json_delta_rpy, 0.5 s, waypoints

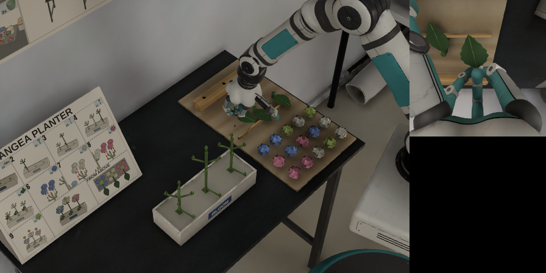R 625 -101 86, 22 -6 -97, 92 35 18, 83, tips 0 -118 127, -6 3 133, 8 9 147, 11 -15 110, -13 -4 147. Base. Camera 37 1121 1545, 32 -56 -76, -87 -49 0

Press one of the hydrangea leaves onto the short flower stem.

{"arm": {"position": {"x": -23.5, "y": 21.1, "z": 110.0}, "rotation": {"roll": 0.1, "pitch": 0.0, "yaw": 0.4}, "grip": 0.51, "thumb": {"thumb_x": 0.0, "thumb_y": -0.1, "thumb_z": 0.2}, "index": {"index_x": -1.4, "index_y": -0.4, "index_z": -0.8}, "middle": {"middle_x": -3.8, "middle_y": -3.1, "middle_z": -2.5}, "ring": {"ring_x": 0.3, "ring_y": 0.2, "ring_z": 1.2}, "little": {"little_x": 5.2, "little_y": 3.5, "little_z": -3.0}}, "base": {"forward": 0.1, "left": -0.5, "turn_left": 0.0}}
